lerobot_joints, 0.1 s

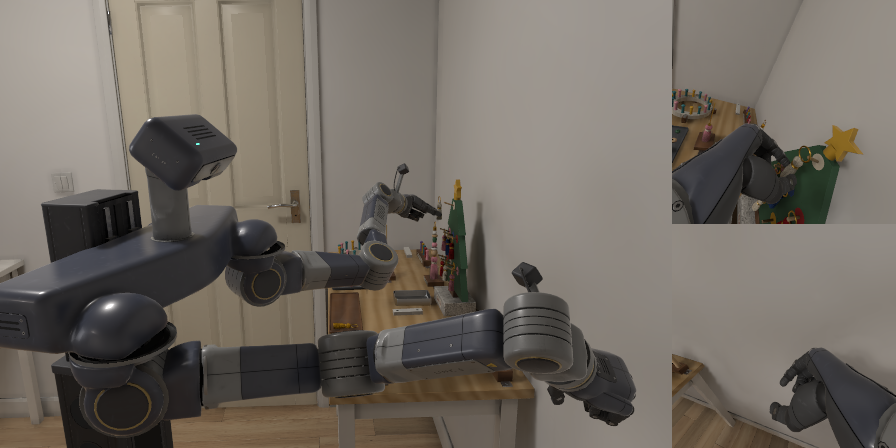R joints -26 88 58 59 -21 -98 -15, 652 -45 264, -14 55 -82, 97 25 1, 14, tips 15 26 124, 15 67 126, 7 43 75, -10 41 66, -22 39 59. L joints 47 86 60 52 -21 -56 28, 417 857 316, 87 23 -43, 26 -97 0, 4, tips 15 -32 124, 16 -58 125, 6 -45 63, -10 -43 56, -22 -42 51. Torso joints 491. Base. Camera 495 -721 664, -24 94 -24, 97 24 -2
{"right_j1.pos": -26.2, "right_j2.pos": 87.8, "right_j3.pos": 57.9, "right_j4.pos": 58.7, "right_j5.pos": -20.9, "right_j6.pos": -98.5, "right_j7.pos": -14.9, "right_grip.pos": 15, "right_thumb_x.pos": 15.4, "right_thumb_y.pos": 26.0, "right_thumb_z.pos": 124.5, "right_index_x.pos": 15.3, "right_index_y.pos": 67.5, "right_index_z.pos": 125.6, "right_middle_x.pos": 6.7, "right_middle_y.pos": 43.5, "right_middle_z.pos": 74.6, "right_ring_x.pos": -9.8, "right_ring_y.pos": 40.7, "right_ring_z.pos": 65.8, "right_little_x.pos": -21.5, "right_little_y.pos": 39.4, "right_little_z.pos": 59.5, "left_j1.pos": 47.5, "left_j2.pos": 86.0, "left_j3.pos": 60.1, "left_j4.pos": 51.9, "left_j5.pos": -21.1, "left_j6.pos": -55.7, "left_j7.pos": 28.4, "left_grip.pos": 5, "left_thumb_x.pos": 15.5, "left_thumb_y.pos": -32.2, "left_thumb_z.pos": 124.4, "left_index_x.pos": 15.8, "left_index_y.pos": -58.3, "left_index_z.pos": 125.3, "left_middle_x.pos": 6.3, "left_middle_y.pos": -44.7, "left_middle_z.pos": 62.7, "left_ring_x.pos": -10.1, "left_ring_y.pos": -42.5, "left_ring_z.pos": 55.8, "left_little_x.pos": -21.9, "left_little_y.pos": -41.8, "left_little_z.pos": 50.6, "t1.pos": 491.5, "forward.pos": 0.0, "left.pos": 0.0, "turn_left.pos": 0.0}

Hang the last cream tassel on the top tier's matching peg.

{"right_j1.pos": -26.2, "right_j2.pos": 87.8, "right_j3.pos": 57.9, "right_j4.pos": 58.7, "right_j5.pos": -20.9, "right_j6.pos": -98.5, "right_j7.pos": -14.8, "right_grip.pos": 15, "right_thumb_x.pos": 15.4, "right_thumb_y.pos": 25.6, "right_thumb_z.pos": 124.5, "right_index_x.pos": 14.7, "right_index_y.pos": 67.9, "right_index_z.pos": 125.5, "right_middle_x.pos": 6.6, "right_middle_y.pos": 43.6, "right_middle_z.pos": 74.8, "right_ring_x.pos": -9.8, "right_ring_y.pos": 40.7, "right_ring_z.pos": 65.9, "right_little_x.pos": -21.3, "right_little_y.pos": 39.4, "right_little_z.pos": 59.5, "left_j1.pos": 48.1, "left_j2.pos": 86.1, "left_j3.pos": 60.2, "left_j4.pos": 50.9, "left_j5.pos": -20.2, "left_j6.pos": -55.9, "left_j7.pos": 27.5, "left_grip.pos": 0, "left_thumb_x.pos": 16.4, "left_thumb_y.pos": -42.9, "left_thumb_z.pos": 121.4, "left_index_x.pos": 17.5, "left_index_y.pos": -48.4, "left_index_z.pos": 122.7, "left_middle_x.pos": 6.1, "left_middle_y.pos": -44.9, "left_middle_z.pos": 63.4, "left_ring_x.pos": -10.2, "left_ring_y.pos": -42.7, "left_ring_z.pos": 55.7, "left_little_x.pos": -21.5, "left_little_y.pos": -41.8, "left_little_z.pos": 50.4, "t1.pos": 491.5, "forward.pos": 0.0, "left.pos": 0.0, "turn_left.pos": 0.0}
